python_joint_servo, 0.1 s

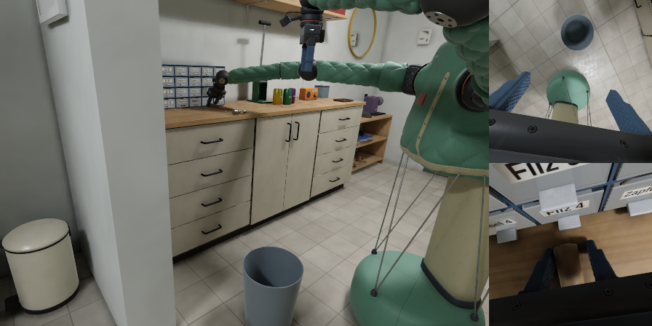R joints 95 39 -113 38 -97 57 -130, 1097 -700 876, 40 -37 -84, -69 -72 -1, 45. L joints 114 43 -89 116 113 -97 75, 630 119 1129, 0 0 -100, 0 -100 0, 110. Torso joints 546. Camera 757 1095 1132, 6 -94 -33, -100 -8 4
right.servo_j([1.662, 0.683, -1.966, 0.659, -1.688, 0.992, -2.276])
right.gripper.move(0.045)
left.servo_j([1.983, 0.753, -1.554, 2.030, 1.966, -1.700, 1.306])
left.gripper.move(0.110)
torso.move(0.546)

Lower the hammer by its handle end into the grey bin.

right.servo_j([1.668, 0.705, -1.980, 0.664, -1.696, 1.046, -2.189])
right.gripper.move(0.046)
left.servo_j([1.982, 0.751, -1.554, 2.028, 1.966, -1.700, 1.305])
